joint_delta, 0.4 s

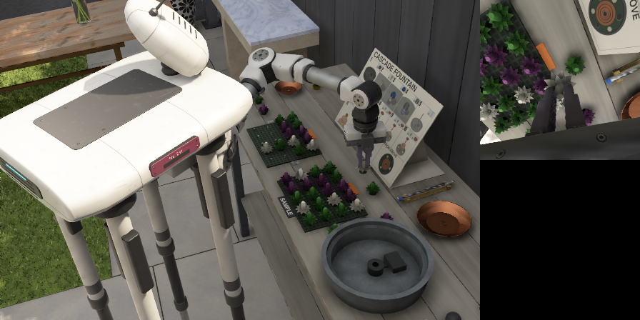R joints -20 107 83 112 72 90 40, 586 -279 951, 0 0 -100, 72 -69 0, 12. Torso joints 575. Base. Camera -524 -981 1959, 53 60 -60, 69 -72 -10

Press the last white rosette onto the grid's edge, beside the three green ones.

R334479467564502518604488 B500500500
